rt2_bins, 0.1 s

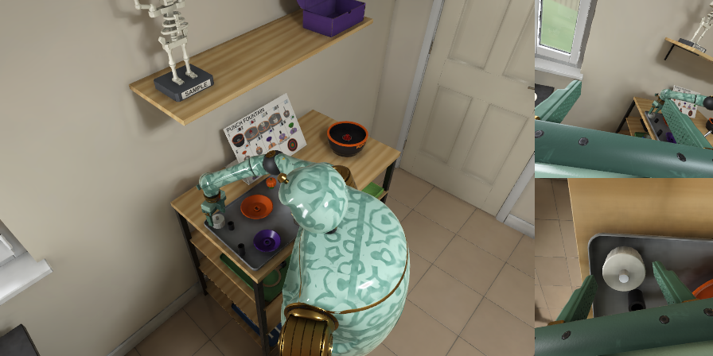R 539 -366 52, 0 1 -100, -25 -97 -1, 76. L 383 422 498, 70 -71 -7, -69 -70 17, 110. Base. Camera -5 564 1289, 22 -68 -70, -96 -27 -4

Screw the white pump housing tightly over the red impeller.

0 128 128 124 128 128 128 78 128 128 128 128 128 128 0 128 128 128
